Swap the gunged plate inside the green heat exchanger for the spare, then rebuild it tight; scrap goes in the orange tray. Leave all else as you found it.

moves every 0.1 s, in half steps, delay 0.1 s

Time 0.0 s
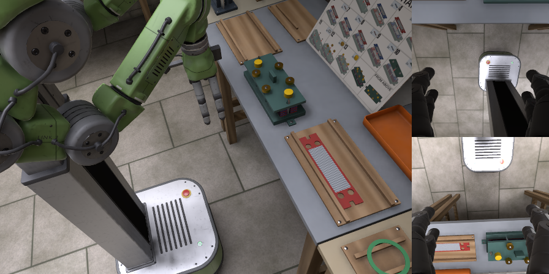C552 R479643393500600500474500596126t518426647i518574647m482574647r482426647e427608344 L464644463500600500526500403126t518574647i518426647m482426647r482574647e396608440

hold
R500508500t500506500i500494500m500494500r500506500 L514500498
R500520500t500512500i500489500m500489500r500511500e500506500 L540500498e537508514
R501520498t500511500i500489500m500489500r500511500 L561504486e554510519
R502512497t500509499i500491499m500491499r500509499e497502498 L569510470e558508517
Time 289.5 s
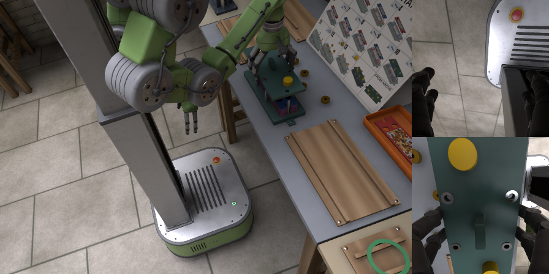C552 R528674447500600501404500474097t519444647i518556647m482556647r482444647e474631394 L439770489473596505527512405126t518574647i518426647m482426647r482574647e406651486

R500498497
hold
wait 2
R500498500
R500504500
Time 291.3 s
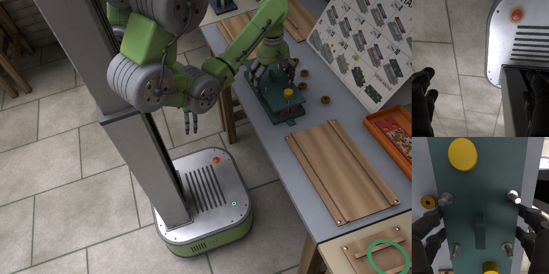C552 R528685446500600500404500472101t519441647i518558647m482558647r482442646e473636393 L439770489473596505527512405126t518574647i518426647m482426647r482574647e406651486

Rt500499500i500502500m500502500r500499500
Rt500494499i500505500m500505500r500496500
Rt500492499i500508500m500507500r500493500
Rt500496500i500505500m500505500r500495500
Ri500501500m500501500r500499500
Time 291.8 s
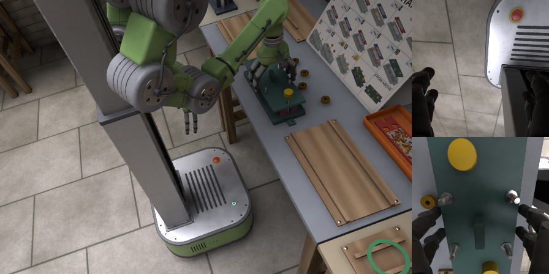C552 R528685446500600500404500472112t519435646i518564647m482563647r482437647e473636393 L439770489473596505527512405126t518574647i518426647m482426647r482574647e406651486

Rt500502500i500498499m500498500
hold
Rm500499500
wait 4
R500500500
hold
hold
R500486500
R500468500t500503500i500496500m500498500r500503500
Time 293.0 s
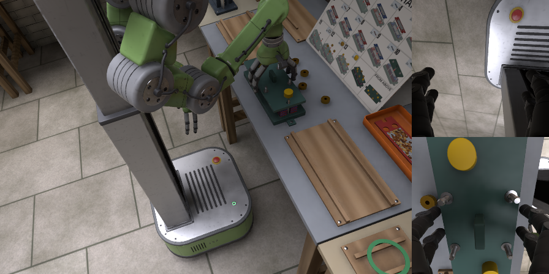C552 R528685446500600500404500472112t519436646i518564646m482564647r482436647e473636393 L439770489473596505527512405126t518574647i518426647m482426647r482574647e406651486

R500444500t500508500i500491500m500492500r500509500
R501432498t500511500i500487500m500489500r500512500
R512446494t500510500i500487500m500489500r500512500
R529470489t500507500i500487500m500489500r500512500e517486513
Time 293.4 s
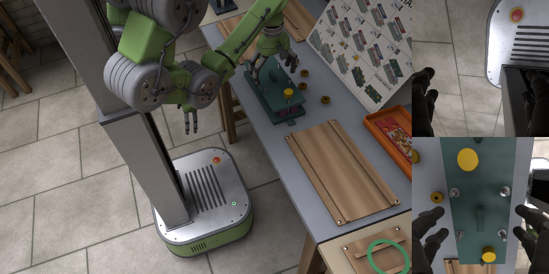C552 R528675446501600500404501472097t519443646i518556646m482557647r482444646e474631394 L439770489473596505527512405126t518574647i518426647m482426647r482574647e406651486

R554488479t500505500i500487500m500489500r500512500e528496519
R580496468t500505500i500487500m500489500r500512500e538496522
R602500460t500507500i500488500m500488500r500512500e553492526
R613502456500500500500t500508500i500488500m500488500r500512500e566490526
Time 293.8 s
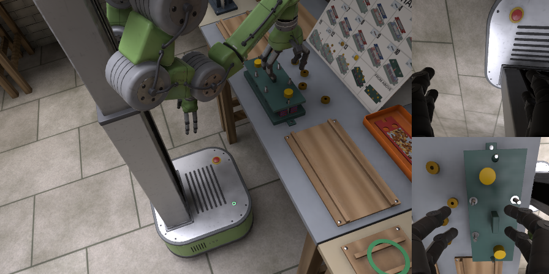C552 R538671442500600500404500472073t519451646i518540646m482544647r482458646e479629397 L439770489473596505527512405126t518574647i518426647m482426647r482574647e406651486

R613504456t500509500i500488500m500488500r500512500e570488521
R602508460t500510500i500489500m500488500r500512500
R574528469t500512500i500490500m500488500r500511500
R549550480t500512500i500496500m500494500r500505500
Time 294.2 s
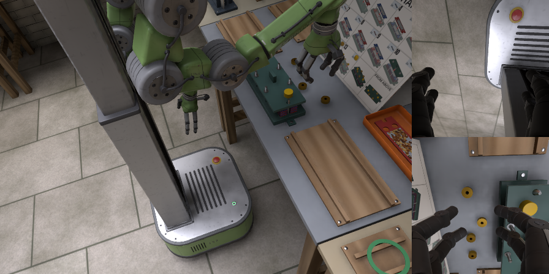C552 R561672433499600500404499472048t519462646i518526646m482530647r482472647e493627402 L439770489473596505527512405126t518574647i518426647m482426647r482574647e406651486

R523566490t500512500i500497500m500494500r500504500
R505570496t500503499i500494498m500493498r500506498
R497558500t500516495i500474490m500473489r500527490
R497538500t500504500i500500501m500499500r500501500
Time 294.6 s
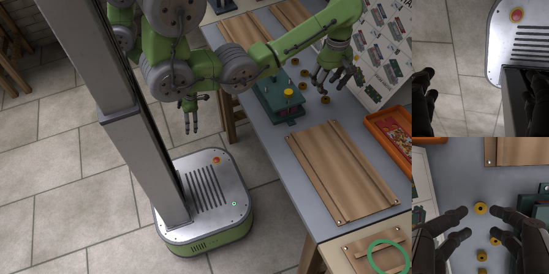C552 R568685430499600500404499472028t519476646i518520646m482521647r482479646e497632402 L439770489473596505527512405126t518574647i518426647m482426647r482574647e406651486

R497518500
hold
Rr500494502
R500500500i500502500
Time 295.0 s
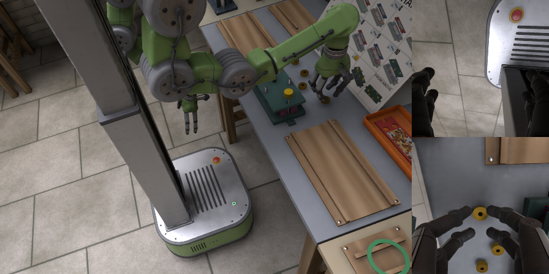C552 R568690430500600500404500472022t519480646i518518646m482518646r482483646e496634402 L439770489473596505527512405126t518574647i518426647m482426647r482574647e406651486

hold
Rm500501500
R498506499
R500514497
R500526497
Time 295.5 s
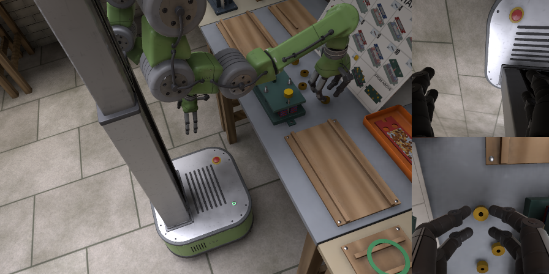C552 R568690430500600500404500472024t519480646i518520647m482520646r482480647e496635402 L439770489473596505527512405126t518574647i518426647m482426647r482574647e406651486

R498534499
R498530499
R500520500
R500510500
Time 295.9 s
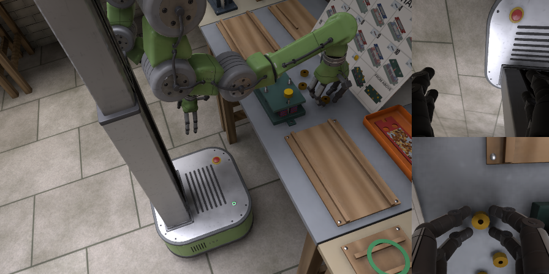C552 R568697430500600500404500472024t519480646i518520647m482520646r482480647e496637402 L439770489473596505527512405126t518574647i518426647m482426647r482574647e406651486

hold
Rr500499500
Rt500502500i500498500m500498500r500502500
Rt500504500i500495500m500496500r500505500
Rt500504500
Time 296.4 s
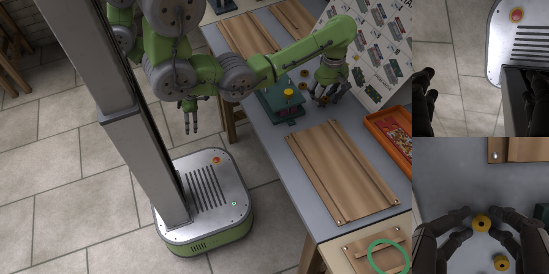C552 R568698430500600500404500472023t519480646i518520646m482520646r482481646e496637402 L439770489473596505527512405126t518574647i518426647m482426647r482574647e406651486

Rt500504500i500495500m500496500r500505500
Rt500504500i500495500m500496500r500505500
Rt500504500i500495500m500496500r500505500
Rt500504500i500495500m500496500r500505500
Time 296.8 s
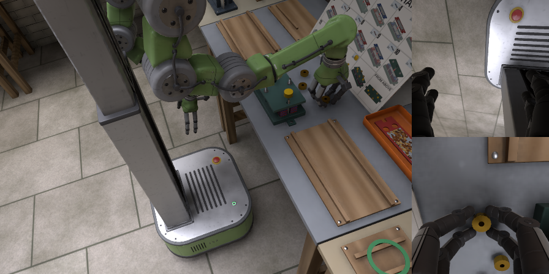C552 R568698430500600500404500472011t519486646i518513646m482515646r482487646e496637402 L439770489473596505527512405126t518574647i518426647m482426647r482574647e406651486

Rt500504500i500495500m500496500r500505500
Rt500504500i500495500m500496500r500505500
Rt500504500i500495500m500495500r500499500
Rt500504500i500494500m500495500r500499500
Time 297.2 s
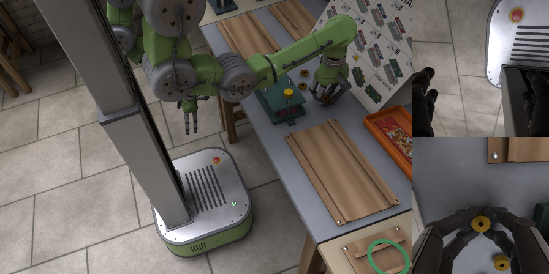C552 R568697430500600500404500472002t519491646i518510647m482511647r482491647e496637402 L439770489473596505527512405126t518574647i518426647m482426647r482574647e406651486

Rt500501500i500497499m500499499r500503499
Rt500506497i500489495m500491496r500515494
Rt500511494i500482490m500483491r500523489
Rt500515492i500477487m500478488r500524487
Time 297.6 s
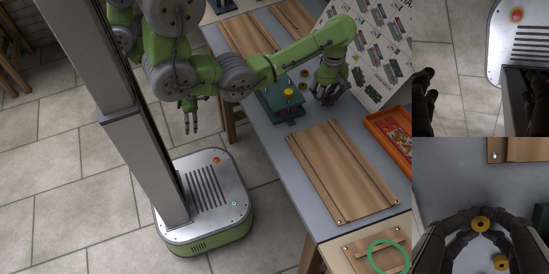C552 R568698430500600500404500472000t519493646i518507647m482508646r482492646e496637402 L439770489473596505527512405126t518574647i518426647m482426647r482574647e406651486

R498500499
Ri500478487m500478488r500521488
Rr500518490
Rt499514492
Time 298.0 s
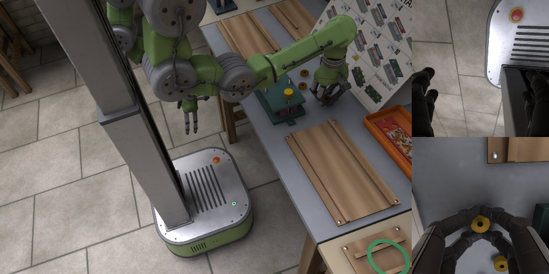C552 R568698430500600500404500472000t519494645i518505645m482505644r482499644e496638402 L439770489473596505527512405126t518574647i518426647m482426647r482574647e406651486

R498496499
R498484499
R500466500i500481489
R500442500
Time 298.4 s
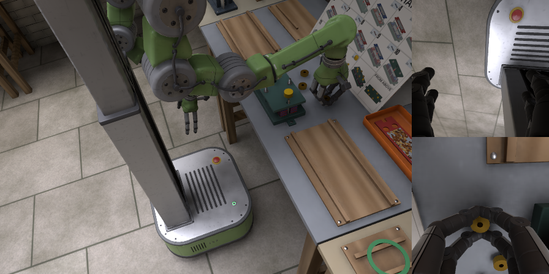C552 R568696430500600500404500472000t519496644i518502644m482504645r482499644e496637401 L439770489473596505527512405126t518574647i518426647m482426647r482574647e406651486

R500422500t499511495i500484492m500484492r500515492
R496410499500502500500t499513494i500482490m500482490r500517490
R489412501499508502500i500481489m500481489r500518489
R468432503499526502500t499514493m500480489r500519489
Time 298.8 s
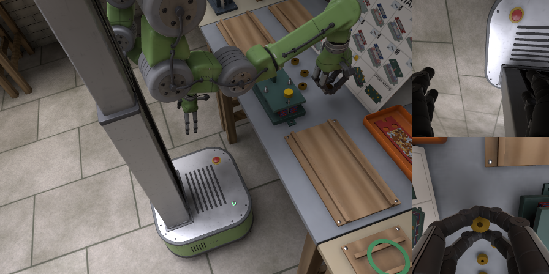C552 R568682430501600500404501472000t519495645i518502644m482504645r482499644e496632402 L439770489473596505527512405126t518574647i518426647m482426647r482574647e406651486

R444456504499548502500
R412480506500574500500
R391492507502596501500t499515492i500480489m500479488
R375500507500610503500e411516464
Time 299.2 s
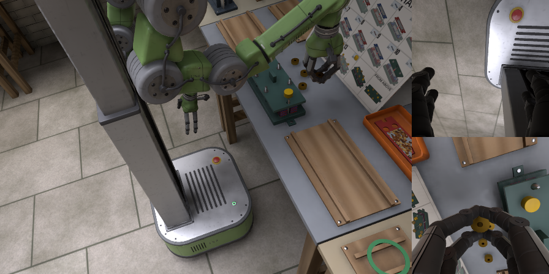C552 R557672431501600500400501504000t519495646i518502644m482505645r482499644e489630400 L439770489473596505527512405126t518574647i518426647m482426647r482574647e406651486

R373500508500612503500e412506457
R383504508500602503500i500480488e423506456
R400506506500588503500e443516459 Le497502500
R429514503500564503500
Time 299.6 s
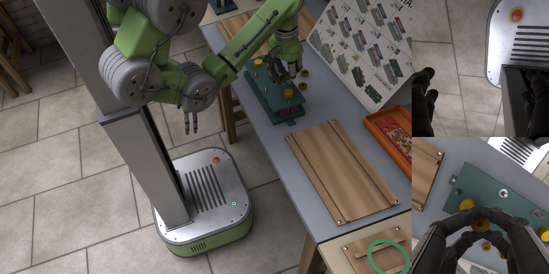C552 R532672433501600500431501572000t519495645i518502645m482505645r482499644e471633391 L439770489473596505527512405126t518574647i518426647m482426647r482574647e406651486

R456518501500540503500
R479516501500520503500
hold
hold
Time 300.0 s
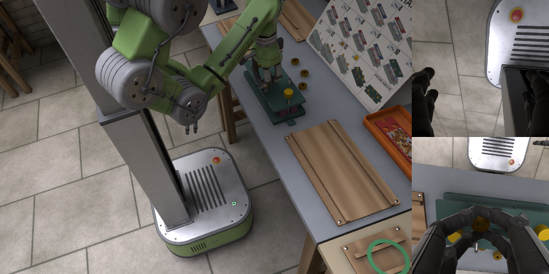C552 R521675433501600500459500591000t519495646i518502645m482505645r482499644e465637386 L439770489473596505527512405126t518574647i518426647m482426647r482574647e406651486

hold
R500506500499500502500
R500512500
R500518500
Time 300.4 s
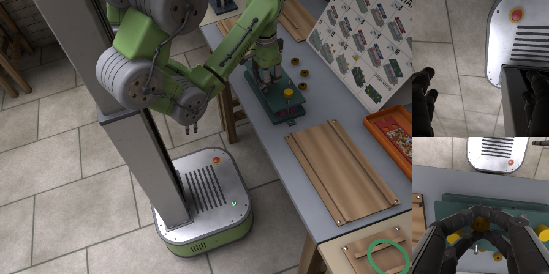C552 R521676433500600500459500591000t519495646i518502645m482505645r482499644e465638386 L439770489473596505527512405126t518574647i518426647m482426647r482574647e406651486

R500518500
R500518500
R500516500500508500500
R500508500500546500500e498502499
